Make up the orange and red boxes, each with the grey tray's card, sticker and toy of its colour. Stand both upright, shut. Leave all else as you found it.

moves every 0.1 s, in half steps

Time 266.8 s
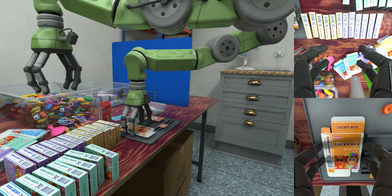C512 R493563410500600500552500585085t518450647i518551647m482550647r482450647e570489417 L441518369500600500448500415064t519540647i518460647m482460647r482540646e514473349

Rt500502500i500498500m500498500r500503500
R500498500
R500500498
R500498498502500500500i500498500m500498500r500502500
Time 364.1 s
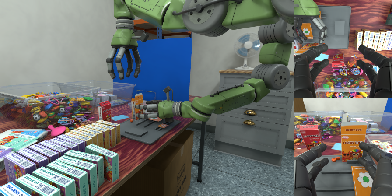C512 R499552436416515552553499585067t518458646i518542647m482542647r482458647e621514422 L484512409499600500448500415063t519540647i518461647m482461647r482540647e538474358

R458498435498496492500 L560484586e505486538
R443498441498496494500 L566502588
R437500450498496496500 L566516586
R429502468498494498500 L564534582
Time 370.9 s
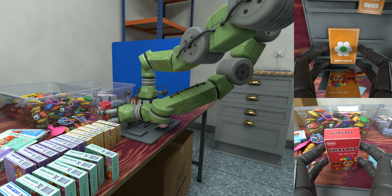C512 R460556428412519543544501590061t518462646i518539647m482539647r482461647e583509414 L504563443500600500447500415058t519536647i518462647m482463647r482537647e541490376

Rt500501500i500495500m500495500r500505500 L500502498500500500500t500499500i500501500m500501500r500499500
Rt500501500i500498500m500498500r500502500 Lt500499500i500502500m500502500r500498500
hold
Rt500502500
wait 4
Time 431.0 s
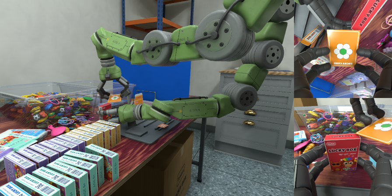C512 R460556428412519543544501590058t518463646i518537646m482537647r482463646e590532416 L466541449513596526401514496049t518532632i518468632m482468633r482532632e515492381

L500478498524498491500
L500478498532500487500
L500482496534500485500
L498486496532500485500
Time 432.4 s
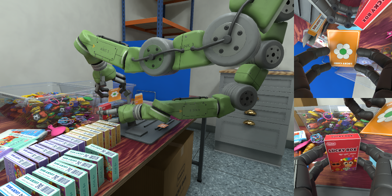C512 R460556428412519543544501590058t518463646i518537646m482537647r482463646e590532416 L466536448525579556404529503049t518532632i518468632m482468633r482532632e513498370

L502502498
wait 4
L502498498
hold
hold
L502498498
hold
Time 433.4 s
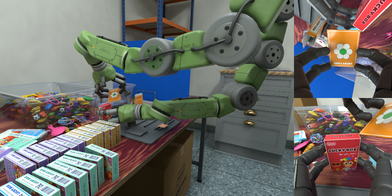C512 R460556428412519543544501590058t518463646i518537646m482537647r482463646e590532416 L465536448525579556404529503049t518532632i518468632m482468633r482532632e513498370

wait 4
L500500500
hold
L500500498
hold
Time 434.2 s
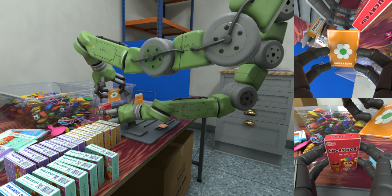C512 R460556428412519543544501590058t518463646i518537646m482537647r482463646e590532416 L465536448525579556404529503049t518532632i518468632m482468633r482532632e513498370

L502500498
hold
hold
L502500498
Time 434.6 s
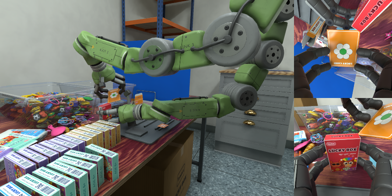C512 R460556428412519543544501590058t518463646i518537646m482537647r482463646e590532416 L465537448525579556404529503049t518532632i518468632m482468633r482532632e513498370

hold
hold
hold
L500500500
L498500500
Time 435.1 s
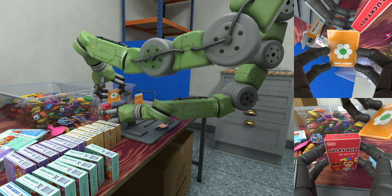C512 R460556428412519543544501590058t518463646i518537646m482537647r482463646e590532416 L465537447525579556404529503049t518532632i518468632m482468633r482532632e513498370

hold
L500498500
hold
hold
hold
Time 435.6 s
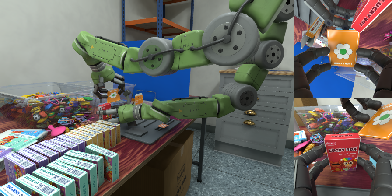C512 R460556428412519543544500590058t518463646i518537646m482537646r482463646e590532416 L464537448525579556404529503049t519532632i518467632m482468633r482532632e512498370

L500500500
hold
L500498500
L500498502
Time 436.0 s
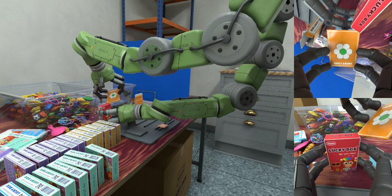C512 R460556428412520543544500590058t518463646i518537646m482537647r482463646e590532416 L464537448525579556404529502049t519532632i518467632m482468633r482532632e512498370

hold
L500500500
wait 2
L502498500
L504498498
L506498498
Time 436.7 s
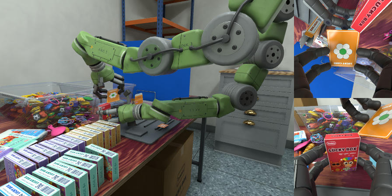C512 R460556428412520543544500590058t518463646i518537646m482537647r482463646e590532416 L464537448525579556404529502049t519532632i518467632m482468633r482532632e512498370

hold
L504498500
hold
L504498502
hold
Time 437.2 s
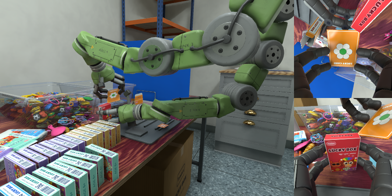C512 R460556428412519543544500590058t518463646i518537646m482537647r482463646e590532416 L464537448525579556404529503049t519532632i518467632m482468633r482532632e512498370

hold
hold
Rt500506499i500491499m500490499r500509499
Ri500490498
Ri500490499
Rr500510499
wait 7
L500498500
L498498500
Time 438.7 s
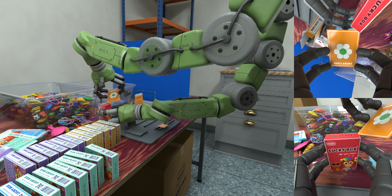C512 R460556428412519543544501590058t518463646i518537647m482537647r482464646e590532416 L464537448525579556404529503049t519532632i518467632m482468633r482532632e512498370

hold
L500498500
L500500502
hold
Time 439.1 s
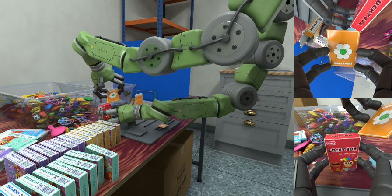C512 R460556428412519543544500590058t518463646i518537647m482537647r482464646e590532416 L464537448525579556404529503049t519532632i518467632m482468633r482532632e512498370

L500498500
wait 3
L500500500
L498500502
hold
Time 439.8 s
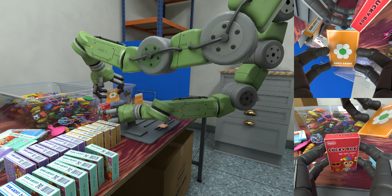C512 R460556428412520543544500590058t518463646i518537647m482537647r482464646e590532416 L463537448525579556404529502049t519532632i518467633m482467633r482531632e511497371

hold
L500498500
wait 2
L504498498
L506498498
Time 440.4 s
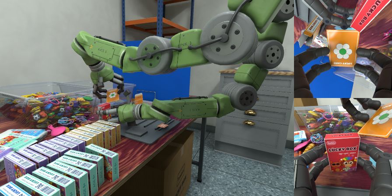C512 R460556428412520543544500590058t518463646i518537647m482537647r482463646e590532416 L463537448525579556404529502049t519532632i518467633m482467633r482531632e511497370

L506500498
L506500498
L506498500
L506498502
